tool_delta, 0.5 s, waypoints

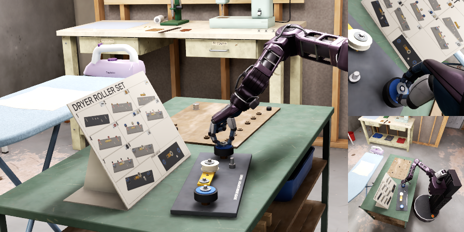R 121 545 1636, 0 100 0, -100 0 7, 20, tips 12 22 104, 20 55 105, 5 54 105, -8 35 51, -18 34 46. Base. Camera 609, -1 27 96, 100 5 0

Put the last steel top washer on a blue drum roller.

R500500500500500500516t500494500i500509500m500509500r500500501l500500501 B500500500
